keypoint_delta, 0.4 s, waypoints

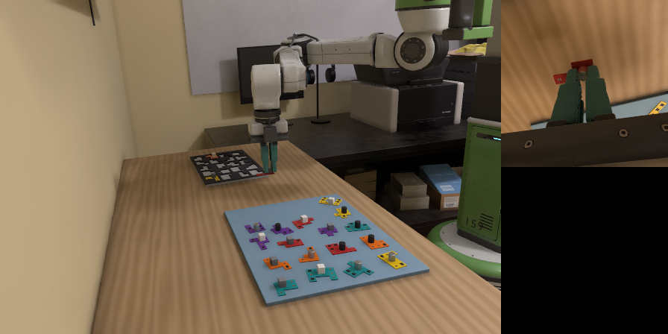R 30 336 1004, 0 100 0, 99 0 12, 10. Base. Camera 404, -2 32 95, 100 6 0

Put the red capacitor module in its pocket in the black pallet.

R470501542507499517493499488 B500500500
